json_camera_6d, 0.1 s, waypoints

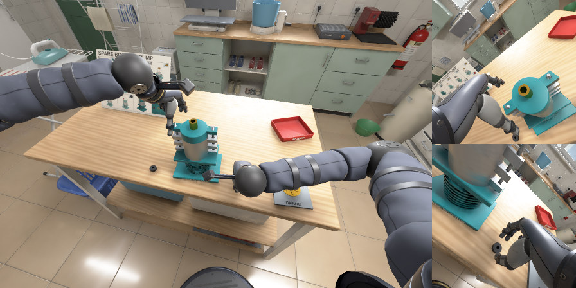R 76 139 606, 0 68 74, 12 -73 67, 37, tips 15 21 124, 24 73 125, 6 73 125, -10 40 66, -21 39 60. L -124 -78 540, 0 67 74, -20 72 -66, 96, tips 15 12 123, 24 -105 124, 6 -105 125, -10 -40 66, -21 -39 60. Base. Head -6 48. Camera 586, 0 -67 -74
{"right": {"position": [0.076, 0.139, 0.606], "rotation": [-0.993, -0.088, 0.078, 0.117, -0.732, 0.671], "gripper": 0.037, "thumb": [0.015, 0.021, 0.124], "index": [0.024, 0.073, 0.125], "middle": [0.006, 0.073, 0.125], "ring": [-0.010, 0.040, 0.066], "little": [-0.021, 0.039, 0.060]}, "left": {"position": [-0.124, -0.078, 0.540], "rotation": [0.979, 0.150, -0.140, -0.205, 0.724, -0.659], "gripper": 0.096, "thumb": [0.015, 0.012, 0.123], "index": [0.024, -0.105, 0.124], "middle": [0.006, -0.105, 0.125], "ring": [-0.010, -0.040, 0.066], "little": [-0.021, -0.039, 0.060]}, "base": [0.000, 0.000, 0.000], "head": [-0.110, 0.832]}

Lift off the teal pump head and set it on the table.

{"right": {"position": [0.076, 0.139, 0.606], "rotation": [-0.992, -0.095, 0.083, 0.126, -0.731, 0.670], "gripper": 0.037, "thumb": [0.014, 0.020, 0.124], "index": [0.024, 0.073, 0.125], "middle": [0.006, 0.073, 0.125], "ring": [-0.010, 0.040, 0.066], "little": [-0.021, 0.039, 0.060]}, "left": {"position": [-0.102, -0.086, 0.525], "rotation": [0.984, 0.129, -0.119, -0.176, 0.728, -0.663], "gripper": 0.096, "thumb": [0.015, 0.012, 0.123], "index": [0.024, -0.105, 0.125], "middle": [0.006, -0.106, 0.125], "ring": [-0.010, -0.040, 0.066], "little": [-0.021, -0.039, 0.060]}, "base": [0.000, 0.000, 0.000], "head": [-0.110, 0.832]}
